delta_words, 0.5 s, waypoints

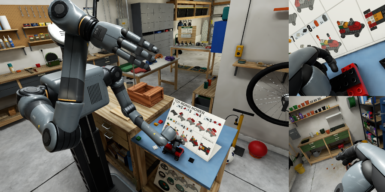R -11 79 434, 74 57 35, 42 1 -91, 96, tips 17 -13 122, 29 106 123, 6 107 125, -18 107 121. L 163 808 748, -4 100 -6, -49 -7 -87, 25, tips 17 -17 107, 27 -75 109, 6 -43 75, -13 -41 66. Base. Camera 1687, -3 46 89, 100 7 0

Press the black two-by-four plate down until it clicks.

R right 0t500500500i500500500m500500500r500500500 L right 3 up 28 near 5 open 1t500501500i500500500m500500500r500500500 B500500500
